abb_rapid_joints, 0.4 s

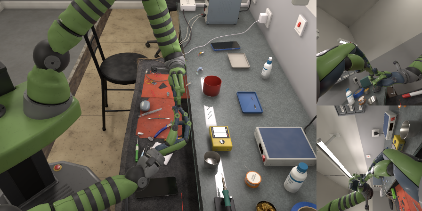R joints 2 118 73 69 32 27 -25, 481 428 255, -52 64 57, 65 73 -22, 0, tips 17 34 146, 16 54 144, 6 34 75. L joints 64 25 5 120 -102 -89 19, 471 446 268, 66 -56 -50, -38 32 -87, 0, tips 16 -37 145, 15 -57 144, 6 -34 80. Torso joints 492. Camera 909 -84 895, -52 52 -68, 71 71 0
T_ROB_R: MoveAbsJ [2.0,118.1,73.1,69.5,32.3,27.0,-24.6], vmax, fine, tool0;
T_ROB_R: g_MoveTo 0.0;
T_ROB_R: Set_thumb [17.3,34.0,146.1];
T_ROB_R: Set_index [15.6,54.3,143.5];
T_ROB_R: Set_middle [6.2,33.7,75.4];
T_ROB_L: MoveAbsJ [63.6,25.1,5.1,120.5,-102.2,-88.7,19.3], vmax, fine, tool0;
T_ROB_L: g_MoveTo 0.0;
T_ROB_L: Set_thumb [16.3,-36.6,145.5];
T_ROB_L: Set_index [15.2,-56.7,143.7];
T_ROB_L: Set_middle [6.1,-34.2,80.1];
Set_torso [491.7];

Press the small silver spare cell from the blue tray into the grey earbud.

T_ROB_R: Set_thumb [16.5,36.4,146.0];
T_ROB_R: Set_index [15.9,52.2,142.8];
T_ROB_R: Set_middle [6.4,33.8,74.0];
T_ROB_L: Set_thumb [15.4,-39.3,145.5];
T_ROB_L: Set_index [15.4,-53.5,142.1];
T_ROB_L: Set_middle [7.1,-34.2,76.2];
